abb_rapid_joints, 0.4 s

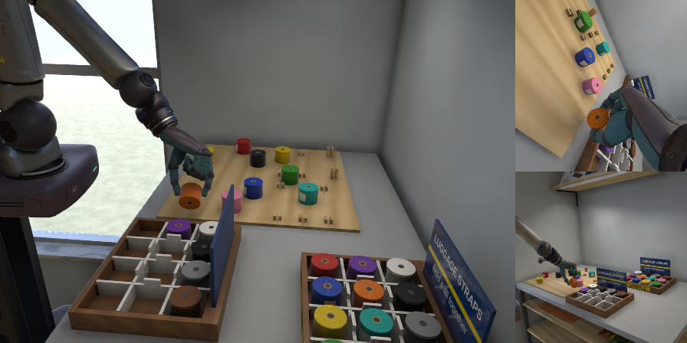R joints 18 5 10 131 -76 13 53, 442 -104 70, -1 -38 -92, 100 1 -1, 26, tips 15 18 124, 15 73 126, 7 45 63, -11 43 56, -22 42 51. Torso joints 598. Base. Camera 576 -857 455, 1 91 -41, 100 0 2
MoveAbsJ [18.5,5.2,10.3,131.1,-75.6,13.1,53.4], vmax, fine, tool0;
g_MoveTo 26.1;
Set_thumb [14.5,18.0,124.4];
Set_index [14.7,73.3,125.6];
Set_middle [6.7,44.8,63.2];
Set_ring [-10.6,42.7,55.9];
Set_little [-22.2,41.9,51.2];
Set_torso [597.9];
Set_base [0.0,0.0,0.0];

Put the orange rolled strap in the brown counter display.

MoveAbsJ [47.3,5.0,33.3,129.8,-11.5,8.2,-8.8], vmax, fine, tool0;
g_MoveTo 11.0;
Set_thumb [15.1,31.7,122.4];
Set_index [16.2,60.0,123.2];
Set_middle [6.7,44.9,63.1];
Set_ring [-10.8,43.0,55.6];
Set_little [-21.6,41.5,51.5];
